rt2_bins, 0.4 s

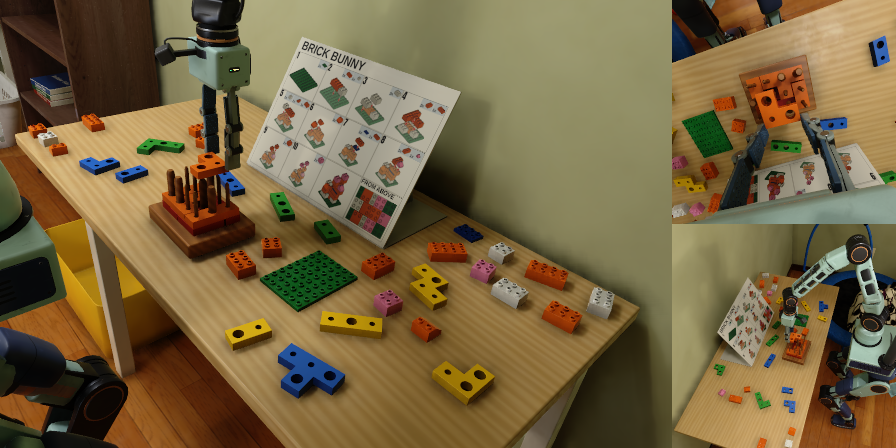R 426 79 145, -1 0 -100, 4 100 0, 58. Base. Camera -13 -661 539, 60 60 -53, 74 -67 7

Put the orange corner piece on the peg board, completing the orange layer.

0 128 129 122 128 128 128 163 128 128 128
